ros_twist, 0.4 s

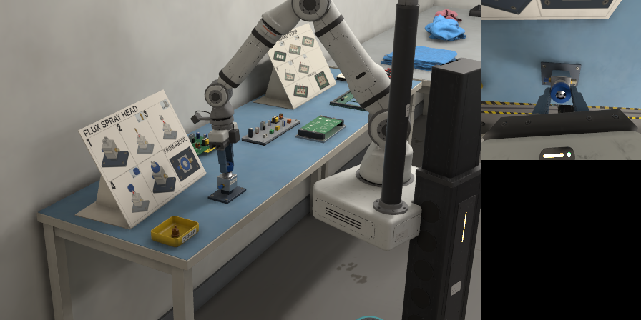R 417 290 95, -10 -5 -99, 45 -89 0, 38. Camera -1068 1532 918, 70 -61 -38, -66 -75 0

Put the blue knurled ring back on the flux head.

twist: {linear: {x: 0.002, y: 0.003, z: -0.005}, angular: {x: 0.00, y: 0.00, z: 0.00}}
gripper: {position: 0.000}
